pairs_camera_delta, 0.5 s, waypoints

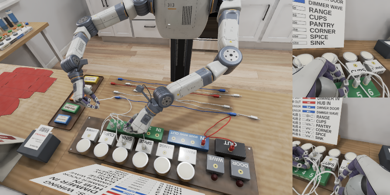R -242 35 763, 64 61 47, -27 75 -61, 2, tips 16 35 124, 16 58 125, 7 45 63, -10 43 56, -22 42 51. L -88 135 730, -61 35 71, 27 -75 60, 0, tips 17 -37 124, 20 -58 125, 7 -45 62, -10 -43 56, -22 -42 51. Base. Camera 1485, -12 -65 -75

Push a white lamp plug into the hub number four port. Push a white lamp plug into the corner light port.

R: position x=-1 y=+2 z=+0 rotation rx=+0.1 ry=+0.0 rz=-0.1 grip=-2 thumb thumb_x=+1 thumb_y=+7 thumb_z=-2 index index_x=+1 index_y=-7 index_z=-2 middle middle_x=+0 middle_y=+0 middle_z=+0 ring ring_x=+0 ring_y=+0 ring_z=+0 little little_x=+0 little_y=+0 little_z=+0 | L: position x=+0 y=+6 z=+6 rotation rx=+0.2 ry=+0.3 rz=-0.3 thumb thumb_x=+0 thumb_y=-23 thumb_z=-9 index index_x=-1 index_y=+23 index_z=-10 middle middle_x=+0 middle_y=+0 middle_z=+0 ring ring_x=+0 ring_y=+0 ring_z=+0 little little_x=+0 little_y=+0 little_z=+0 | base forward=+0 left=+0 turn_left=+0.0
